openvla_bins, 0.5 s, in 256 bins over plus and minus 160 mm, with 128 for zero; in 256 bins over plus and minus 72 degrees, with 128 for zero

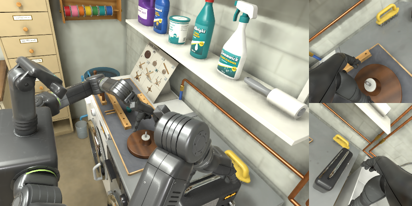R 116 186 504, -8 82 57, 89 -19 41, 96, tips 15 -12 123, 21 106 124, 4 106 125, -13 107 122, -28 104 102. L -37 111 954, -3 89 46, -92 15 -35, 95, tips 16 10 124, 22 -103 125, 6 -97 126, -10 -40 66, -21 -39 60. Base. Camera 762, 8 -82 -57

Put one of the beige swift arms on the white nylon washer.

128 128 128 128 128 128 255 128 128 128 128 128 128 128 128 128 128 128 128 128 128 128 130 118 126 128 128 128 208 127 118 129 129 138 129 128 135 128 128 128 128 128 128 128 128 128 128
